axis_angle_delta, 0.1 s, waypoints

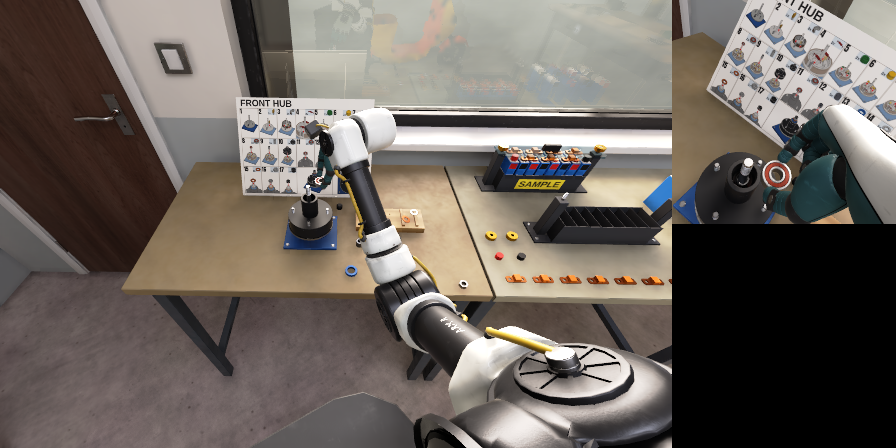R 600 -274 202, 10 29 -95, 97 -23 4, 16, tips 15 25 125, 15 67 126, 6 44 66, -10 42 59, -21 41 53. Base. Head -27 46. Camera 69 -40 653, 61 -31 -73, -45 -89 0

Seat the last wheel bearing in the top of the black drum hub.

position: 1.8 2.3 -0.2; rotation: 0.00 -0.07 1.00 7.3; gripper: 0.1; thumb: 0.0 0.8 -0.1; index: 0.1 -0.8 -0.2; middle: 0.0 0.1 -0.1; ring: 0.0 0.0 0.0; little: 0.0 0.0 -0.1
base: 0.0 0.0 0.0
head: -0.2 0.0
